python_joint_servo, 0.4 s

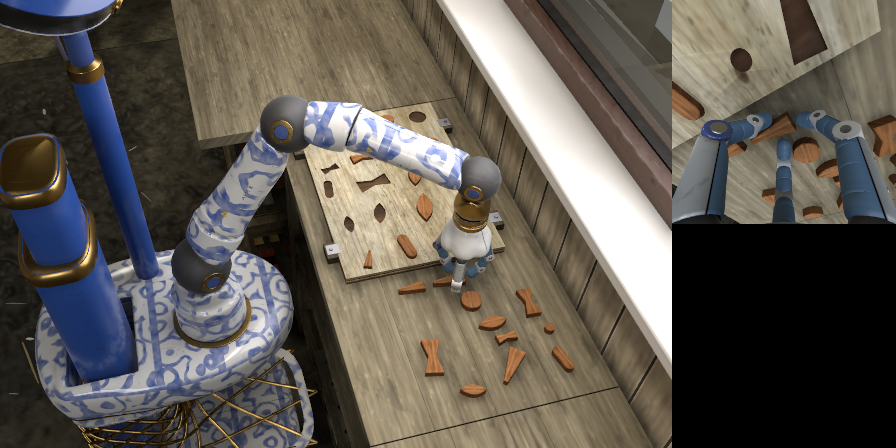R joints -17 30 -50 83 23 78 26, 525 -137 823, 0 0 -100, 50 -86 0, 33, tips 0 -24 146, 21 12 147, -21 12 146. Torso joints 273. Base. Camera 90 -921 1943, 16 64 -75, 97 -25 0
arm.servo_j([-0.302, 0.524, -0.867, 1.453, 0.401, 1.353, 0.456])
arm.gripper.move(0.033)
arm.move_thumb(0.000, -0.024, 0.146)
arm.move_index(0.021, 0.012, 0.147)
arm.move_middle(-0.021, 0.012, 0.146)
torso.move(0.273)
base.move(0.000, 0.000, 0.000)

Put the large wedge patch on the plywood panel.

arm.servo_j([-0.305, 0.524, -0.865, 1.469, 0.402, 1.337, 0.454])
arm.move_thumb(0.000, -0.024, 0.147)
arm.move_index(0.022, 0.013, 0.146)
